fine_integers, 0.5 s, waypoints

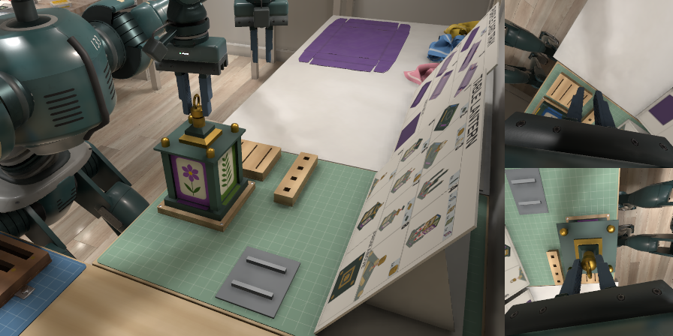R 378 2 211, 0 0 -100, -99 -15 0, 25. L 382 282 204, 0 0 -100, 91 42 0, 18. Base. Camera 761 -589 563, -35 74 -57, 91 41 -3
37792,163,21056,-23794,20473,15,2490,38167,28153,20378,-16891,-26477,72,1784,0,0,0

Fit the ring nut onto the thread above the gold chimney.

37788,158,20843,-28355,13469,0,3603,38168,28148,20389,-16893,-26478,67,1784,-2,-1,0
